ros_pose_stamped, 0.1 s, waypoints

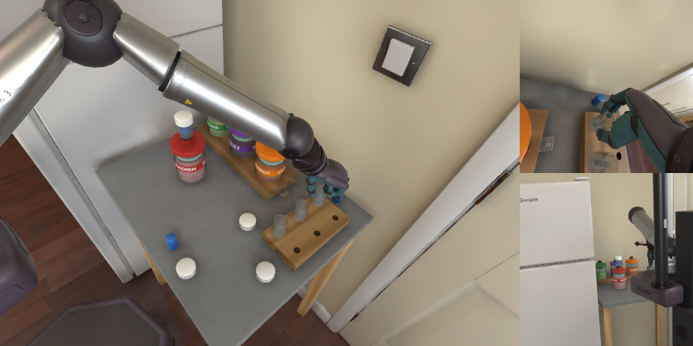R 647 -374 74, 0 0 -100, 74 -67 0, 27, tips 15 25 124, 24 66 125, 6 68 125, -10 40 59, -21 40 54. Camera 171 -468 630, 58 34 -74, 57 -82 7
pose: {position: {x: 0.6468, y: -0.3736, z: 0.0745}, orientation: {x: -0.915, y: -0.404, z: 0.000, w: 0.001}}
gripper: {position: 0.0272}
thumb: {thumb_x: 0.0146, thumb_y: 0.0249, thumb_z: 0.1242}
index: {index_x: 0.0241, index_y: 0.0665, index_z: 0.1252}
middle: {middle_x: 0.0060, middle_y: 0.0677, middle_z: 0.1252}
ring: {ring_x: -0.0095, ring_y: 0.0402, ring_z: 0.0592}
little: {little_x: -0.0212, little_y: 0.0399, little_z: 0.0537}

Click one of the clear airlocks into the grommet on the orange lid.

pose: {position: {x: 0.6469, y: -0.3713, z: 0.1010}, orientation: {x: -0.912, y: -0.409, z: 0.000, w: 0.001}}
gripper: {position: 0.0125}
thumb: {thumb_x: 0.0168, thumb_y: 0.0450, thumb_z: 0.1185}
index: {index_x: 0.0222, index_y: 0.0560, index_z: 0.1222}
middle: {middle_x: 0.0055, middle_y: 0.0574, middle_z: 0.1215}
ring: {ring_x: -0.0096, ring_y: 0.0407, ring_z: 0.0581}
little: {little_x: -0.0208, little_y: 0.0397, little_z: 0.0538}
